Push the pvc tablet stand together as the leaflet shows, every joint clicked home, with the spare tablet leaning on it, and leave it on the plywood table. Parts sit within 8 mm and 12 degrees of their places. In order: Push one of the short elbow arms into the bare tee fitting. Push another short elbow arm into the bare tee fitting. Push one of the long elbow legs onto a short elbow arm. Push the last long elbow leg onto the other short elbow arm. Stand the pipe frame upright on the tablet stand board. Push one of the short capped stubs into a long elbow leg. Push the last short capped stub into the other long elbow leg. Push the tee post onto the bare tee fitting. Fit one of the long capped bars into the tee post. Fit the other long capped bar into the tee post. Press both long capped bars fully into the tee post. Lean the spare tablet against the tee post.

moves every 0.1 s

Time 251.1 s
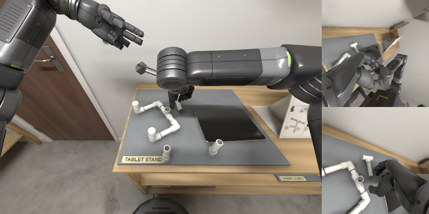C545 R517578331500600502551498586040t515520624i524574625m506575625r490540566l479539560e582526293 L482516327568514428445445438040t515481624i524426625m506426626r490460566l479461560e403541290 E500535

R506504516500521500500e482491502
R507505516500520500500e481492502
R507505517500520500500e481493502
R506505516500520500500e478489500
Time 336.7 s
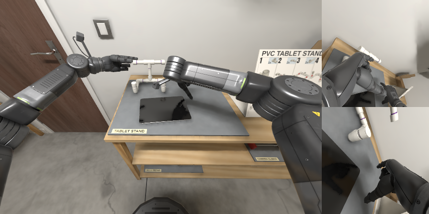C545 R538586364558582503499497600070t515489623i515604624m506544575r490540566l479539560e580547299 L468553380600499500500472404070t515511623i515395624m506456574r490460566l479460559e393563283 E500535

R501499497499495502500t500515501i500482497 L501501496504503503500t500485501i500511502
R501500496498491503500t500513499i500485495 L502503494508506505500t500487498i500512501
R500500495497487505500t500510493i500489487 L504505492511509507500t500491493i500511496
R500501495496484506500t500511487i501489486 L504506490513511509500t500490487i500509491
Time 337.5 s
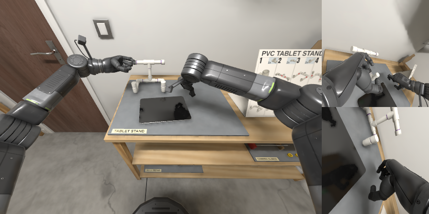C545 R537587362542589515461503592026t516518607i516575608m506544575r490540566l479539560e594550294 L470559373595524479478501402027t516482607i516423608m506456574r490460566l479460559e397568286 E500535

R501501494496482507500i500496499m500500499r500500499l500500499 L504507489514512510500t500497499i500501499
R501501494496482507500i500499500r499500500l500500499e519504489 L505507489514512510500t500494499i500504499m500500498r500500499l500500499
R501501494495482507500i500501500l500499500 L504507489515511510500t500499500i500501500m501500500r500500501l500500501
R500501495496482507500l500500501 L505506488515511510500t500498499i500504499m500500499r500500499l500500499
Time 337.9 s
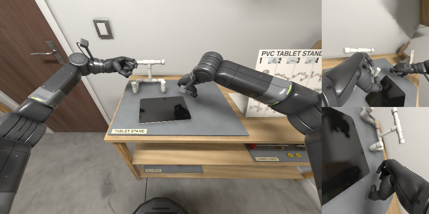C545 R536589360529594518439504579025t516519606i516574607m506544574r490540566l479539559e601552289 L471563368586541471462515409022t516478606i516426607m507456573r490460566l478461559e399568288 E500535

R500501495496482507500m500500501 L504507488515511510500t500503500i500500501m500500501r500500501l501500501
R500501495496482507500r501500500 L504507488514512510500
R500501495495482507500 L504506488514512510500t500502501e505493505
R501502495495482507500 L505506488514512510500i500499500
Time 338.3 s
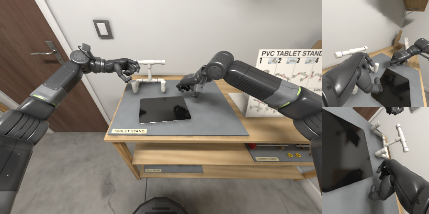C545 R536589358516597518421501562025t516519606i516575607m506544575r490540566l479539560e606555286 L472567364574559468445526420024t516480606i516426608m506456574r490460566l479461560e401567289 E500535

R501502495496482507500 L504506488514511510500
R501501495496482507500 L504507487514511510500
R500501495496481507500 L504507487515512510500
R499501496496482507500 L504507487515512510500
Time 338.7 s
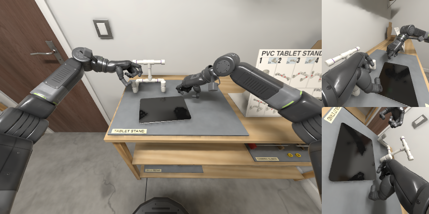C545 R535590356502599515408496540025t516519606i516575607m506544575r491540566l479539560e607559285 L473571360560574471430532436025t516480607i516425608m506456574r490460566l479461560e401565290 E500535

R499502496496482507500 L505507487514512510500
R499502496496482507500 L505507487514511510500
R500502495496482507500 L504507487514511510500
R500502496496482507500e488505508 L504507487515512510500
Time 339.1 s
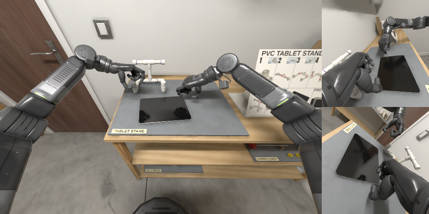C545 R534592355489599508402488517025t516519606i516575607m506544575r491540566l479539560e605564286 L474575355545587478417532455025t516480607i516425608m506456574r490460566l479461560e401565290 E500535

R500501496496482506500 L504508486514512509500
R500501496496483506500 L504508486514511509500
R499501496496484506500 L504509486514511510500
R499501497497488504500 L504508487514511510500e497496499
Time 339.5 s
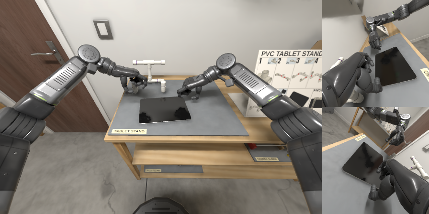C545 R534593354480598500402480495025t516519606i516575607m506544575r491540566l479539560e600566290 L475579351530595490407527475025t516480607i516425608m506456574r490460566l479461560e400564289 E500535

R499500498498492502500 L504509487514511509500e497496499
R500500498 L503512489512509507500
L502516491508507506500
R500499498500500500500 L501522494504504504500
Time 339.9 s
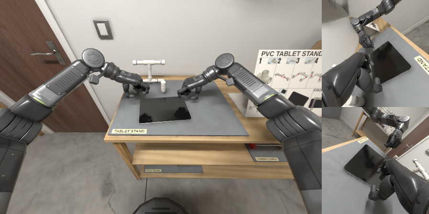C545 R534593353479598498403479490025t516519606i516575607m506544575r491540566l479539560e597566291 L476585347520598501403520489025t516480607i516425608m506456574r490460566l479461560e399564288 E500535

R500499499 L501524497
L500520499
L500512499
L500505499
